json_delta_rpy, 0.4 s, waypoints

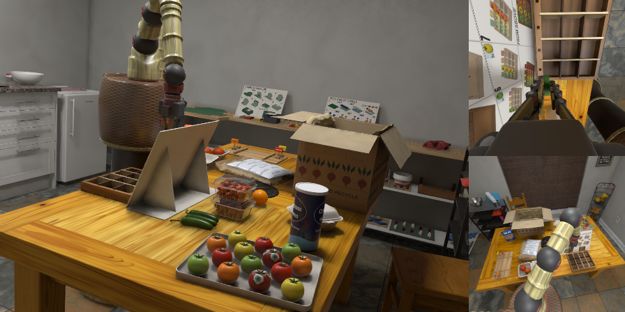R 547 -356 946, -2 0 -100, -98 -18 2, 11. Base. Camera 1622 -1582 1302, -52 83 -22, 83 55 11

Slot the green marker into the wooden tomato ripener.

{"arm": {"position": {"x": 23.3, "y": -10.4, "z": -46.7}, "rotation": {"roll": -0.3, "pitch": -0.6, "yaw": -1.2}, "grip": 0.00}, "base": {"forward": 0.0, "left": 0.2, "turn_left": 0.0}}
